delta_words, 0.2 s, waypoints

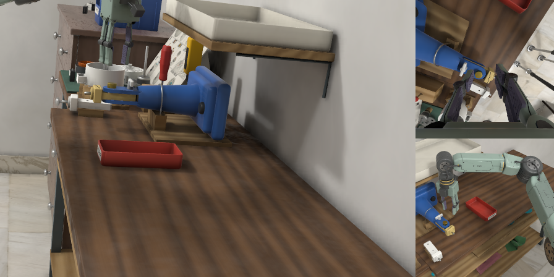R -193 280 1633, 0 100 0, -76 -1 -65, 44. Camera 471, 4 27 96, 99 -13 0

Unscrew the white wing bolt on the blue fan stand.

R right 15 down 8 away 34 cw 22
